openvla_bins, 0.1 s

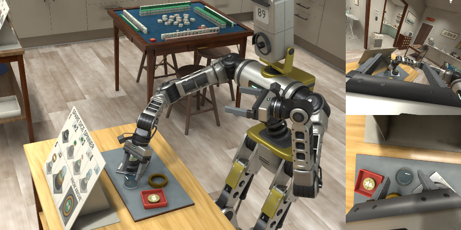R -160 221 1800, -29 93 22, -70 -36 62, 74. L 201 -50 1496, -88 -20 44, 47 -54 70, 110. Base. Camera 1155, 3 -87 -49

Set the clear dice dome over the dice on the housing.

128 134 131 128 128 129 172 128 128 128 128 128 128 255 128 128 128
